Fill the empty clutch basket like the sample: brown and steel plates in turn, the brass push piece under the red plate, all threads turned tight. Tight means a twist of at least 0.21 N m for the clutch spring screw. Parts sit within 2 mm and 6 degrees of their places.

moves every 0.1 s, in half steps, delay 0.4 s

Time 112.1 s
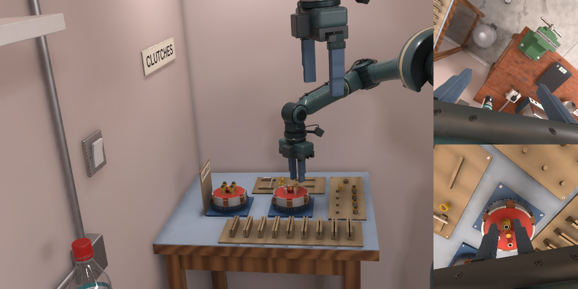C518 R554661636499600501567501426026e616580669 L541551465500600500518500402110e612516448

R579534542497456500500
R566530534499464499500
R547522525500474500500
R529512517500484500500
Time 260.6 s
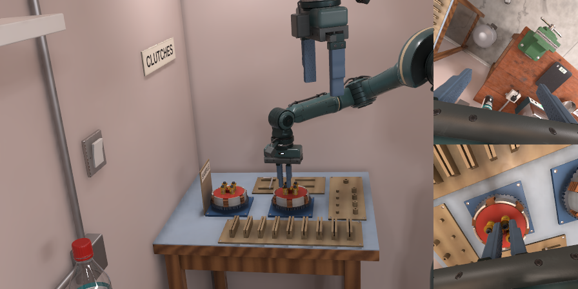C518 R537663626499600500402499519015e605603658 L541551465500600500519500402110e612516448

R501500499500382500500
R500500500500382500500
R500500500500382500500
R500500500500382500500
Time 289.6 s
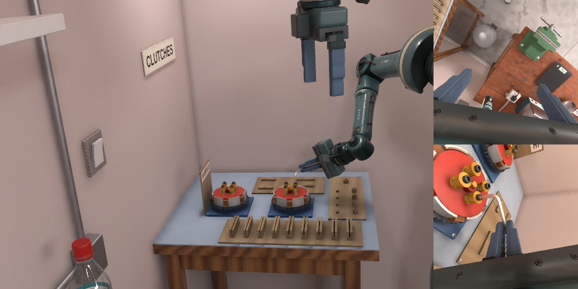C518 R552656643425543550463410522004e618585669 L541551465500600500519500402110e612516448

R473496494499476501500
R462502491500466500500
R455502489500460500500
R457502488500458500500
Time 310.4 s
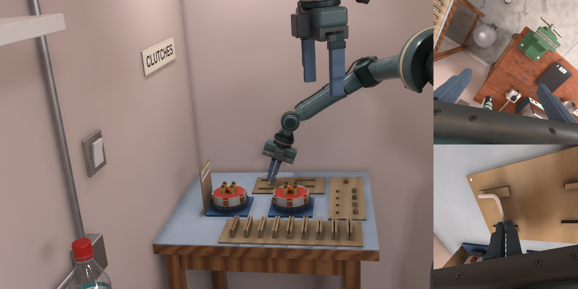C518 R528675673461592495591537479004e615588667 L541551465500600500519500402110e612516448

R500510500
R500512500
R501510501503500500500
R501510501
R500510500
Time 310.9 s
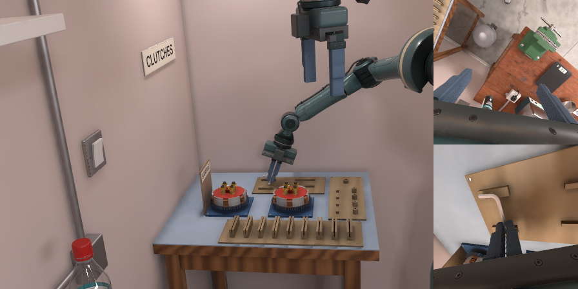C518 R528677672462592495591537480004e615589667 L541551465500600500519500402110e612516448

R500512500
R501510499
hold
R500500500
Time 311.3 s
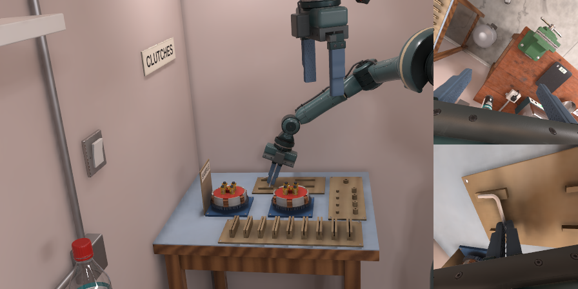C518 R529679673461592497591537480004e615591667 L541551465500600500519500402110e612516448

hold
hold
hold
hold
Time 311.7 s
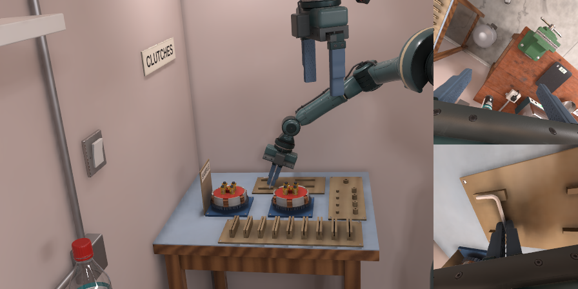C518 R529679673461592497591537480004e615591666 L541551465500600500519500402110e612516448

hold
R500500500500500500510
R501500499500500500507
hold
R500502500
R500496500
R507482502
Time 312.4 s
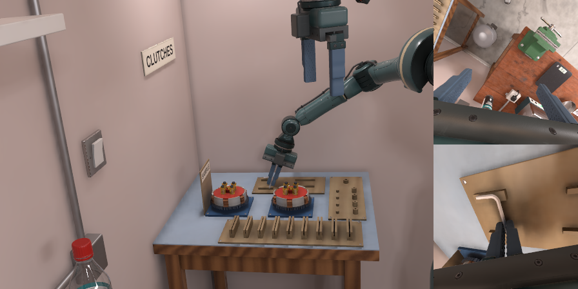C518 R529679673461592497591537480013e615591666 L541551465500600500519500402110e612516448

R513462502
R513440502
R508426500500500500540
R503416500500500500540
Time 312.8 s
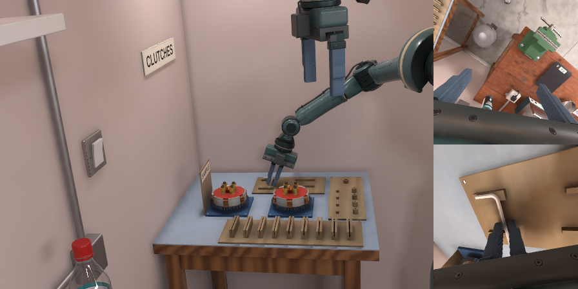C518 R529678672462592497591537480011e615589667 L541551465500600500519500402110e612516448

R500412500499500499540
R500430500499500499539
R500454500
R500480500
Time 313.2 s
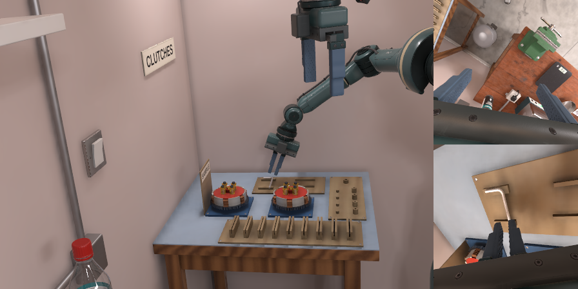C518 R531662673461592497590538480020e617573670 L541551465500600500519500402110e612516448

hold
R500500500
hold
hold
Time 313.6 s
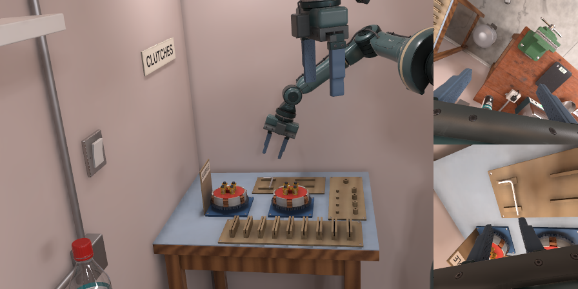C518 R531651672461592497591537480052e617563670 L541551465500600500519500402110e612516448

hold
hold
hold
hold
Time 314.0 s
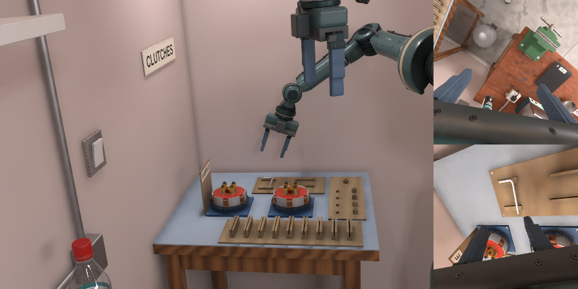C518 R531651673462592496591537480059e617563670 L541551465500600500519500402110e612516448

hold
hold
hold
hold
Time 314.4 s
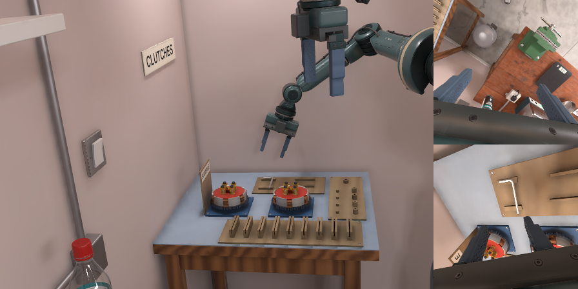C518 R531651673462592496591537480059e617563670 L541551465500600500519500402110e612516448

hold
hold
hold
hold
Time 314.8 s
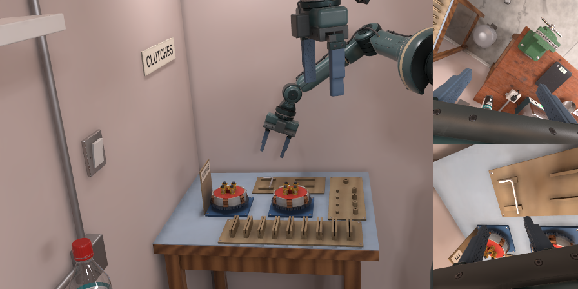C518 R531651673462592496591537480059e617563670 L541551465500600500519500402110e612516448

done
